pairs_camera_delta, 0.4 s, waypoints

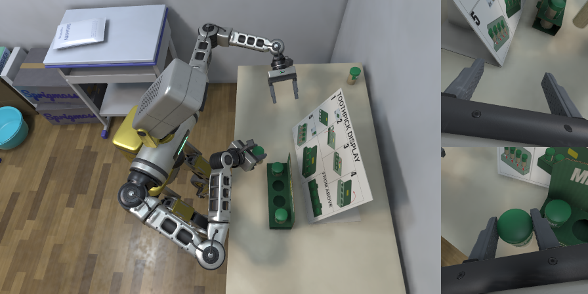R 144 16 1140, 68 -15 72, 60 68 -43, 44. L 270 -202 1255, 19 97 12, -98 19 2, 81. Base. Camera 1172, -11 -46 -88

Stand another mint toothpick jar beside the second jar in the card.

R: position x=+35 y=+108 z=-60 rotation rx=+2.7 ry=+12.5 rz=+24.0 grip=-10 | L: position x=+0 y=+0 z=+0 rotation rx=+0.1 ry=+0.0 rz=+0.0 | base forward=+0 left=+0 turn_left=+0.0
